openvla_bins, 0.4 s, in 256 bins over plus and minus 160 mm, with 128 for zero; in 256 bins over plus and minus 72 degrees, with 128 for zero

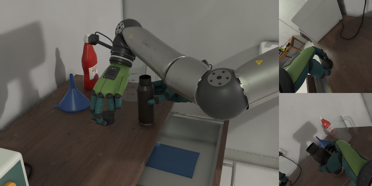R 23 11 984, -90 35 -26, -40 -42 81, 65, tips 15 10 125, 21 89 126, 4 90 125, -12 91 121, -28 92 108. L -87 59 802, 0 88 47, 45 -42 79, 37, tips 15 -21 124, 24 -73 125, 6 -73 125, -10 -43 56, -22 -42 51. Camera 1368, -1 -88 -47

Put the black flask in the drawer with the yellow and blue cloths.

103 138 121 126 126 132 169 128 127 128 128 125 128 128 123 128 128 124 128 128 124 128 156 76 152 127 110 119 58 128 128 128 128 128 128 128 128 128 128 128 128 128 128 128
